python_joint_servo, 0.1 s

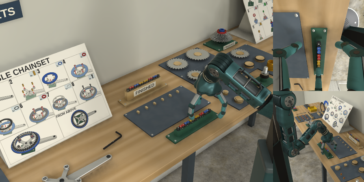R joints -63 -9 128 -26 -89 -137, 246 231 43, -3 6 -100, -97 -25 1, 106, tips 0 -61 153, 53 31 153, -54 31 149. Torso joints 749. Base. Camera -808 363 843, 82 9 -56, 9 -100 -3
arm.servo_j([-1.093, -0.150, 2.234, -0.456, -1.553, -2.395])
arm.gripper.move(0.106)
arm.move_thumb(0.000, -0.061, 0.153)
arm.move_index(0.053, 0.031, 0.153)
arm.move_middle(-0.054, 0.031, 0.149)
torso.move(0.749)
base.move(0.000, 0.000, 0.000)

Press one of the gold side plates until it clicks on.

arm.servo_j([-1.141, -0.142, 2.164, -0.528, -1.546, -2.362])
arm.gripper.move(0.107)
arm.move_middle(-0.054, 0.031, 0.154)
torso.move(0.748)
base.move(0.000, 0.000, 0.001)
